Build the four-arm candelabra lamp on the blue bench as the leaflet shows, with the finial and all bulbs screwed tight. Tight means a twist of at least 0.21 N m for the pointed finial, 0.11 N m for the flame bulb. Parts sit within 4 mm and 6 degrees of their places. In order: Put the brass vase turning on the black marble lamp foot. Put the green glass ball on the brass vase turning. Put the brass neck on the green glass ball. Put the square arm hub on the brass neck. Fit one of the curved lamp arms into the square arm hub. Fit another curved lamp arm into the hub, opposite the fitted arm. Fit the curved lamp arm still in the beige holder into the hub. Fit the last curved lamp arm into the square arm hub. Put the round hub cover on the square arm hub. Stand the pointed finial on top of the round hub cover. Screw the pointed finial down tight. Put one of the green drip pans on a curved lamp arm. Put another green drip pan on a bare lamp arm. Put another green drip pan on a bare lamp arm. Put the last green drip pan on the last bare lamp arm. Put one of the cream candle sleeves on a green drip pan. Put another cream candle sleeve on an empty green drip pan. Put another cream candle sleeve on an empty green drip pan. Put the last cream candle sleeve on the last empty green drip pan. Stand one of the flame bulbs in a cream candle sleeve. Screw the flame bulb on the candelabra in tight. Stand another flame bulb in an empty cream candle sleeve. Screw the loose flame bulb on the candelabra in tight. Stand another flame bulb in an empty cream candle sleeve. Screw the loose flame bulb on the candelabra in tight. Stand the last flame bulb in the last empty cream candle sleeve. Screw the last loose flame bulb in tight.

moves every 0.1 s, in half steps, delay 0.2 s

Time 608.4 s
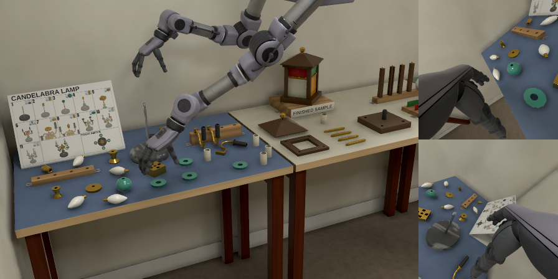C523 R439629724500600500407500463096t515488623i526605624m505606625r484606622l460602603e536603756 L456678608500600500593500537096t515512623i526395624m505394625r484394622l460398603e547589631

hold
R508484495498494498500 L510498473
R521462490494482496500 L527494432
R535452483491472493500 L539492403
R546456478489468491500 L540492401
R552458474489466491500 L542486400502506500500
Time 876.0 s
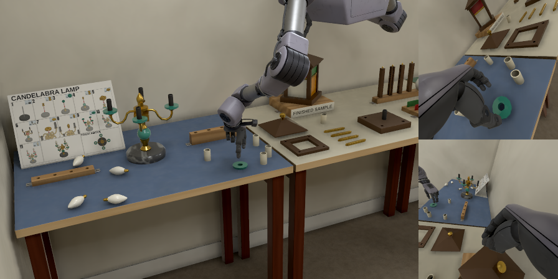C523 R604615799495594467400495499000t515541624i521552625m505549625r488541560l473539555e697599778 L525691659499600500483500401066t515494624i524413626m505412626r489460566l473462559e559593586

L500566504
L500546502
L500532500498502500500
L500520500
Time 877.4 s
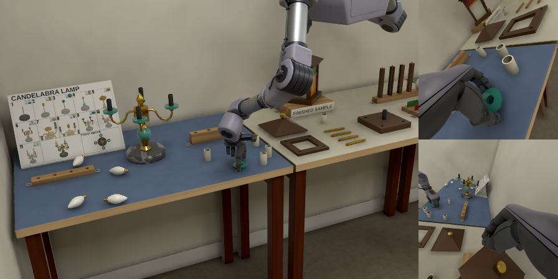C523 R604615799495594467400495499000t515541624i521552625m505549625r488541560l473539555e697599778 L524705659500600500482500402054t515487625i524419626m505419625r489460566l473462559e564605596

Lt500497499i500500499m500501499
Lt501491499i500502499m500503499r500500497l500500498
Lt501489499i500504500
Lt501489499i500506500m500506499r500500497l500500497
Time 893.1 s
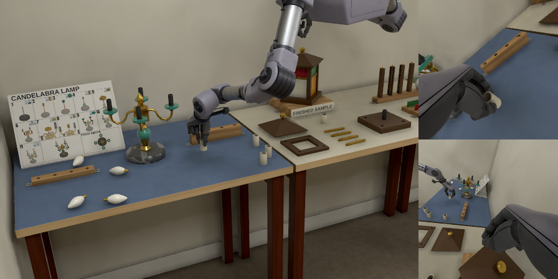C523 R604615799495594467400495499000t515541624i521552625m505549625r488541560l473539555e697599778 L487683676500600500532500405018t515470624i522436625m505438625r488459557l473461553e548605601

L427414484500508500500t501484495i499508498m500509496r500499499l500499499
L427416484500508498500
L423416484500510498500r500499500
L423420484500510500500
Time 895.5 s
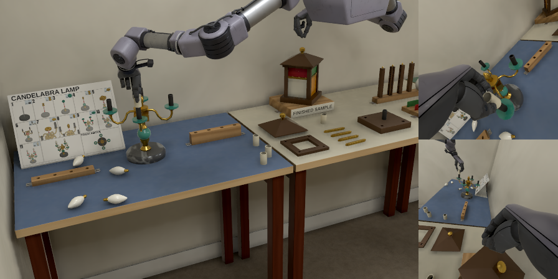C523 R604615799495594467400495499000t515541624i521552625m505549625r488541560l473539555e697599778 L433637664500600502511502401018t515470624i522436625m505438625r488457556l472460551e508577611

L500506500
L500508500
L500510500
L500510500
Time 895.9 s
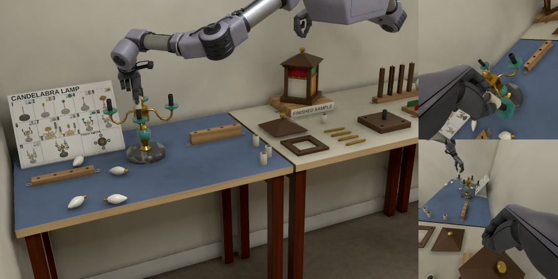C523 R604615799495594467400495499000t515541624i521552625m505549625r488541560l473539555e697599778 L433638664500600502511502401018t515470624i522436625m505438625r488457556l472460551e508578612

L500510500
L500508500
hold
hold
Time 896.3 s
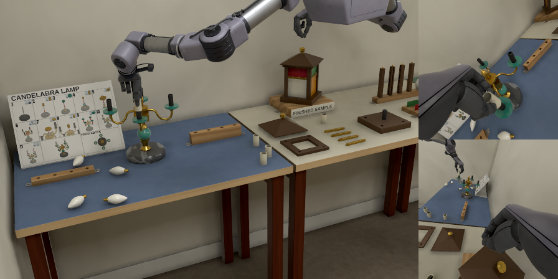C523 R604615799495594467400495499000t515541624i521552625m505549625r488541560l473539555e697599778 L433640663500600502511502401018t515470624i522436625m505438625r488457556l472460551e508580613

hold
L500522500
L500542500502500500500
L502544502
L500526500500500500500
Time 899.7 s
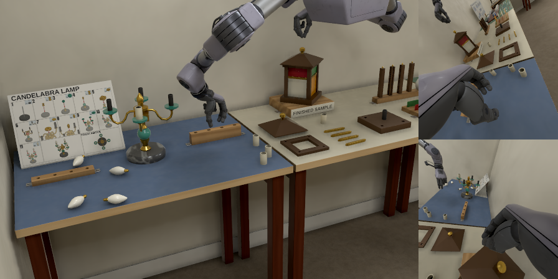C523 R604615799495594467400495499000t515541624i521552625m505549625r488541560l473539555e697599778 L508665664501600501431501427042t515482624i523425625m505425625r489460566l473462559e523572591

L600546502498534500500
L600548502498534500500
L598548502498534502500
L596556501500536502500
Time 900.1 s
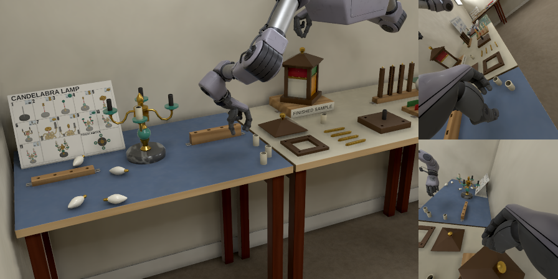C523 R604615799495594467400495499000t515541624i521552625m505549625r488541560l473539555e697599778 L530675665500600500415501447042t515482624i523425625m505425625r489460566l473462559e547595592

L586558501498534500500
L554538502498522498500
L518514501
L498502496
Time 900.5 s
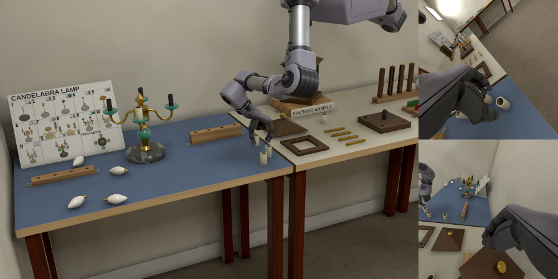C523 R605615799495594467400495499000t515541624i521552625m505549625r488541560l473539555e697599778 L547685665500600500406500467042t515482624i523425625m505425625r489460566l473462559e572611603

hold
L502500502500500500500
hold
L500518500
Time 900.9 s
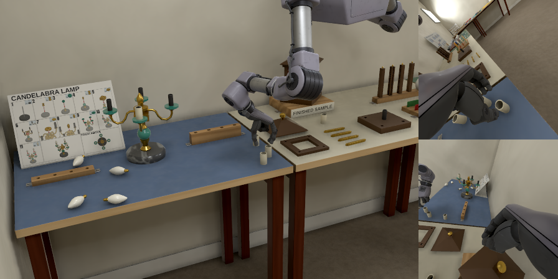C523 R604615799495594467400495499000t515541624i521552625m505549625r488541560l473539555e697599778 L547685665500600500406500467042t515482624i523425625m505425625r489460566l473462559e573612604

L500550498
L500564500
L500556500
L498540500
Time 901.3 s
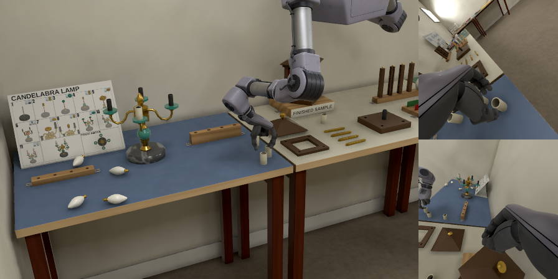C523 R604615799495594467400495499000t515541624i521552625m505549625r488541560l473539555e697599778 L547694665500600500406500467042t515482624i523425625m505425625r489460566l473462559e575615608

L500526500
L500514500
hold
hold
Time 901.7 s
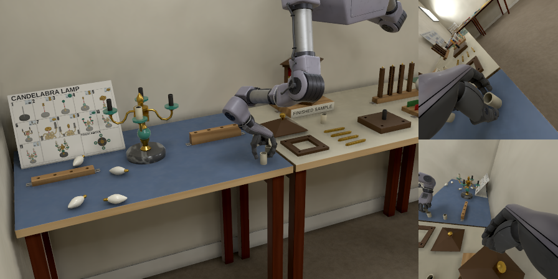C523 R604615799495594467400495499000t515541624i521552625m505549625r488541560l473539555e697599778 L547700665500600500406500467042t515482624i523425625m505425625r489460566l473462559e576617612

L500500500
hold
Lt500496500i500504500m500503500
Lt500495500i500505500m500505500
Lt500495500i500505500m500505500
Lt500496500i500505500m500505500
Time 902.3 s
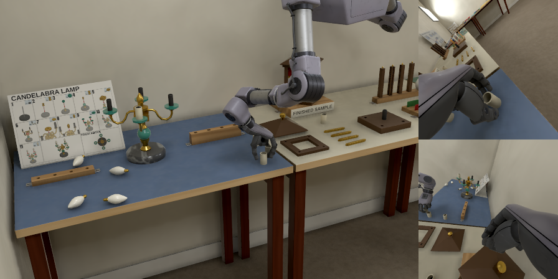C523 R604615799495594467400495499000t515541624i521552625m505549625r488541560l473539555e697599778 L547700665500600500405500467037t515479624i523428625m505427625r489460566l473462559e576617612

Lt500496500i500505500m500505500
Lt500496500i500505500m500505500
Lt500496500i499505500m500505500
Lt500496500i499505500m500505500
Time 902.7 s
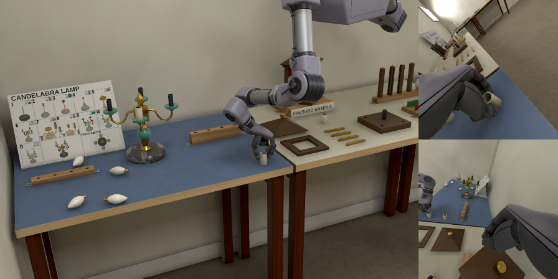C523 R604615799495594467400495499000t515541624i521552625m505549625r488541560l473539555e697599778 L547700665500600500405500467026t515474624i522434625m505434625r489460566l473462559e576617612

Lt500498500i500503500m500505500
Lt500501500i500500499m500505500
Lt500497499i500503499m500501499
Lt501487497i499507498m500503498r500500499l500500499
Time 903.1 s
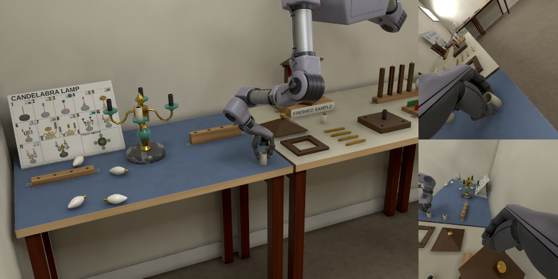C523 R604615799495594467400495499000t515541624i521552625m505549625r488541560l473539555e697599778 L547700665500600500405500467021t515474625i522436626m505439626r489460566l473462559e576617612

Lt502479494i499510497m500506496r500500497l500500497
Li499510497m500508497
Li499511497r500500497
Lm500508497r500500497l500500498
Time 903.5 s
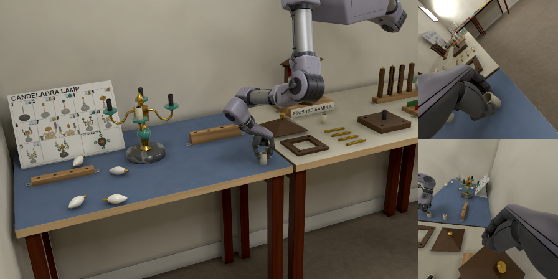C523 R604615799495594467400495499000t515541624i521552625m505549625r488541560l473539555e697599778 L547700665500600500405500467018t515471624i522437625m505439625r489459563l473462557e576617612

Lt502481494i499512496l500500498
Lt502480494r500500497l500500498
Lm500509496l500499498
L494478502500498500500t502479493i499512496r500499497l500499498
L482438505500492500500t502478493l500499498
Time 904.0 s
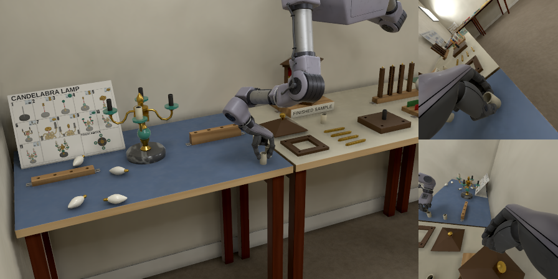C523 R604615799495594467400495499000t515541624i521552625m505549625r488541560l473539555e697599778 L547700665500600500405500467018t515471624i522438625m505439625r489459559l473462554e576617612

L461412513500486502500r500499498l500499498
L437412521500480500500t503475491i499514495m500510495r500499498
L422420530500478500500r500499499l500499499
L416428531502476500500r500499499
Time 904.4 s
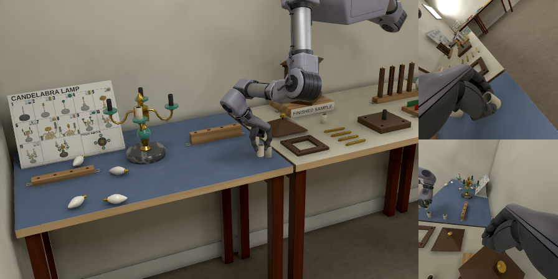C523 R604615799495594467400495499000t515541624i521552625m505549625r488541560l473539555e697599778 L542687667499600500408499461018t515471624i522438625m505439625r488458557l472461552e566611603

L414430533502476500500
L412432531500476498500
L412432533500476498500
L410434533502476500500
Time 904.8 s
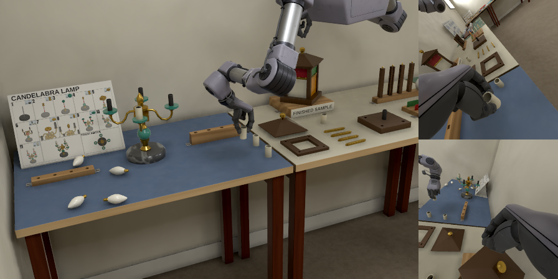C523 R604615799495594467400495499000t515541624i521552625m505549625r488541560l473539555e697599778 L524672673499600500416499446018t515471624i522438625m505439625r488457556l472460551e544601599

L412436533502476502500
L414438533500476500500
L412438533500476500500
L408438535502476500500
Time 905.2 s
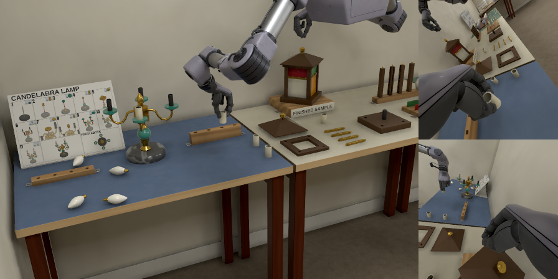C523 R604615799495594467400495499000t515541624i521552625m505549625r488541560l473539555e697599778 L506658680499600500427499432018t515471624i522438625m505439625r488457556l472460551e527591600

L410440533502476500500
L412442533500478500500
L408440533500476502500
L408442535500476502500
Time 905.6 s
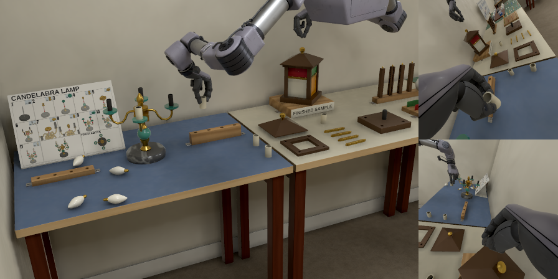C523 R604615799495594467400495499000t515541624i521552625m505549625r488541560l473539555e697599778 L487645687500600500440500420018t515471624i522438625m505439625r488457556l472460551e518588607

L406448535500476502500
L403458538500476500500
L426474530500480500500
L463488515
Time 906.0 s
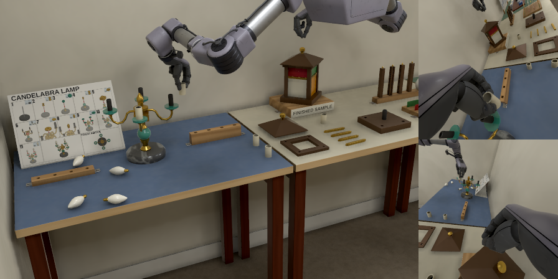C523 R604615799495594467400495499000t515541624i521552625m505549625r488541560l473539555e697599778 L467633694500600500454500411018t515471624i522438625m505439625r488457555l472460551e511592621

hold
hold
hold
L498520500498500498500
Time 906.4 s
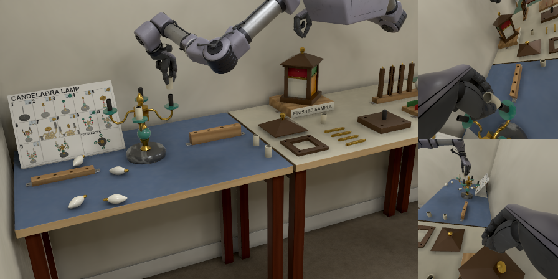C523 R604615799495594467400495499000t515541624i521552625m505549625r488541560l473539555e697599778 L460631697500600500460500408018t515471624i522438625m505439625r488457555l472460551e510593626

L496538502498500494500
L498534504498500494500
L498516502
L498508498
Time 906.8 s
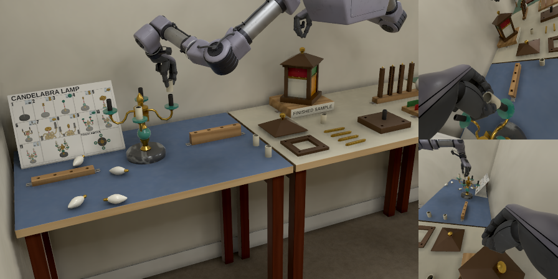C523 R604615799495594467400495499000t515541624i521552625m505549625r488541560l473539555e697599778 L460636697503600499460500408018t515471624i522438625m505439625r488457555l472460551e511595630

L500506498500500500500
L500508500
L500508500
L500508500
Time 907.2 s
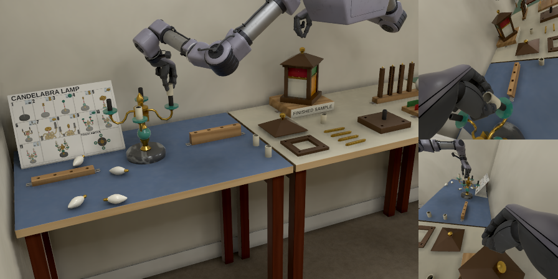C523 R604615799495594467400495499000t515541624i521552625m505549625r488541560l473539555e697599778 L459638697503600499460500408018t515471624i522438625m505439625r488457555l472460551e511596631

L500510500i499515494m500509496
L500510500
L500510500
L500506500
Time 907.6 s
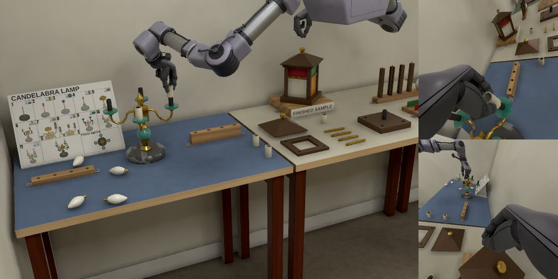C523 R604615799495594467400495499000t515541624i521552625m505549625r488541560l473539555e697599778 L459640697503600499460500408018t515471624i522438625m505439625r488457555l472460551e512597632

hold
hold
L500522500500500502500
L500544500
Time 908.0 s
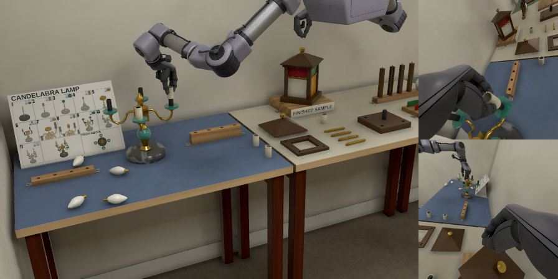C523 R604615799495594467400495499000t515541624i521552625m505549625r488541560l473539555e697599778 L459641697503600499460500408018t515471624i522438625m505439625r488457555l472460551e512597632

L502542500500500502500
L500524500
L500512500
L500504500
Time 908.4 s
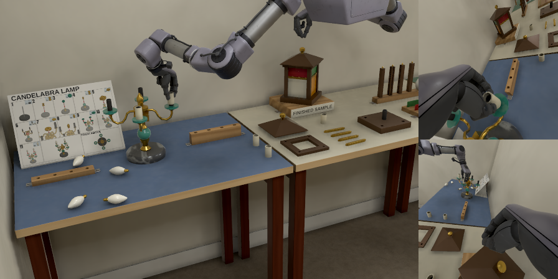C523 R604615799495594467400495499000t515541624i521552625m505549625r488541560l473539555e697599778 L459648697502600499460500408018t515471624i522438625m505439625r488457555l472460551e514600634

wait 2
Lt502487497i499508498m500505499
Lt500501500i500501500m500501500
Li500499500m500499500
hold
Lt500500499i500499500m500499500
Li500499500m500499500
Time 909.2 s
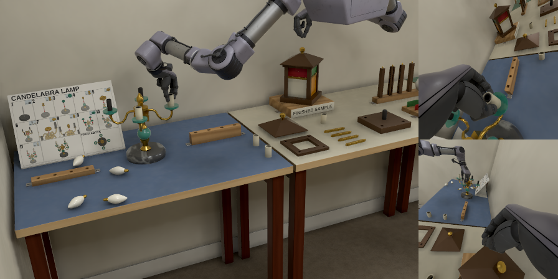C523 R604615799495594467400495499000t515541624i521552625m505549625r488541560l473539555e697599778 L459648697502600499460500408022t515474624i522436625m505437625r488457555l472460551e514600634

Lt500504500i500495500m500494500r500500501
L502494500t500508501i501491500m500488500r500502505l500501504
L512460503500496496500t500509501i501490500m500488500r500503506l501502505
L526430504497492492500t500506500r500502507l501502506
L557448508497488488500t500502500r500501505l500501504
L589492511499484486500r500500504l500500503
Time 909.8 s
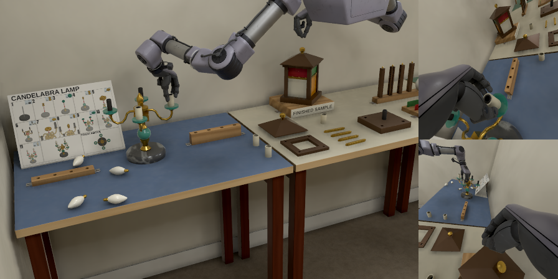C523 R604615799495594467400495499000t515541624i521552625m505549625r488541560l473539555e697599778 L461643697503600499462500407040t515481625i523426625m505426625r489460561l473462555e513598630

L607524514499482484500l500500502
L605538514499482482500
L597544515499482482500r500500501
L599550512499482482500
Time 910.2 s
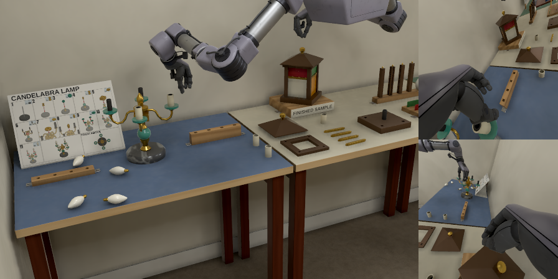C523 R604615799495594467400495499000t515541624i521552625m505549625r488541560l473539555e697599778 L479642699513599498473501404043t515482625i523424625m505424625r489460565l473462559e520599619

L595554513499482484500
L593558513499482484500
L591560513499482484500
L591562511499482484500
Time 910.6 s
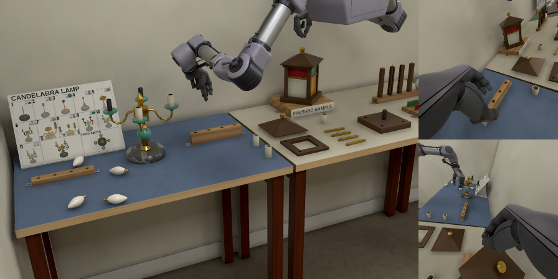C523 R604615799495594467400495499000t515541624i521552625m505549625r488541560l473539555e697599778 L500652702525597499486502401043t515482625i523424625m505424625r489460566l473462559e535608616

L589564511499482484500
L585566509499484484500
L581570510499484484500
L579578510499482484500
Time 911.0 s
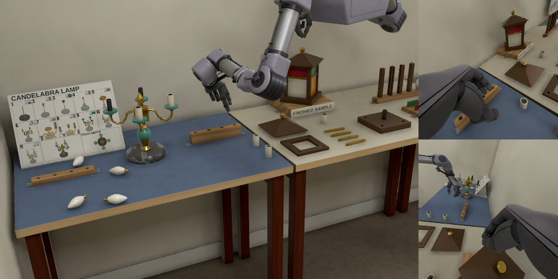C523 R604615799495594467400495499000t515541624i521552625m505549625r488541560l473539555e697599778 L519665705536593502499502400043t515482625i523424625m505424625r489460566l473462559e554618619

L571584509497482484500
L557584506497482486500
L532556504499490492500
hold
